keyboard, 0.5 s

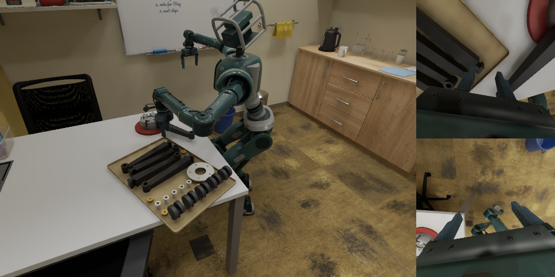R -138 501 1717, -1 100 0, 76 1 66, 110. L -225 639 1015, 0 100 0, 26 0 97, 46. Base. Camera 733, 0 56 83, 100 1 0

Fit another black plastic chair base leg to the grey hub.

L> a18 f13 s45 q51 l1
